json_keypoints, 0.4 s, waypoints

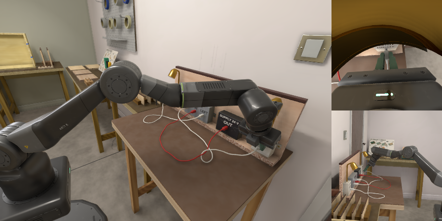R 824 -359 67, 56 7 -82, 13 -99 0, 12. Base. Camera 297 -590 425, 44 78 -44, 88 -48 3
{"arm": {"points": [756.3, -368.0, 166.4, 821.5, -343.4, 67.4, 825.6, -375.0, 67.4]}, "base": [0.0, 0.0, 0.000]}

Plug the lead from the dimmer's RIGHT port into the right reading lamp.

{"arm": {"points": [766.1, -366.1, 165.2, 834.3, -347.3, 67.8, 836.8, -367.2, 67.8]}}
